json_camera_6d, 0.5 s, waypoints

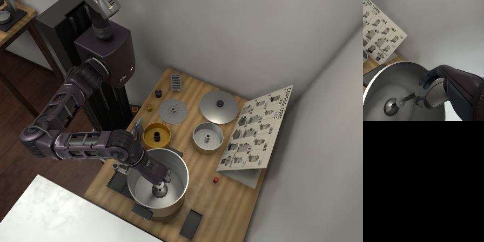R -73 171 812, -3 46 89, 90 40 -17, 25, tips 13 21 105, 20 58 105, 5 58 105, -8 34 54, -17 32 48. Base. Camera 1152, 5 -47 -88
{"arm": {"position": [-0.073, 0.171, 0.812], "rotation": [0.435, -0.793, 0.426, 0.900, 0.401, -0.173], "gripper": 0.025, "thumb": [0.013, 0.021, 0.105], "index": [0.020, 0.058, 0.105], "middle": [0.005, 0.058, 0.105], "ring": [-0.008, 0.034, 0.054], "little": [-0.017, 0.032, 0.048]}, "base": [0.000, 0.000, 0.000]}

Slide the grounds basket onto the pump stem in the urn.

{"arm": {"position": [-0.073, 0.169, 0.808], "rotation": [0.435, -0.793, 0.427, 0.900, 0.401, -0.173], "gripper": 0.025, "thumb": [0.013, 0.020, 0.105], "index": [0.020, 0.058, 0.105], "middle": [0.005, 0.058, 0.105], "ring": [-0.008, 0.034, 0.055], "little": [-0.018, 0.033, 0.050]}, "base": [0.000, 0.000, 0.000]}
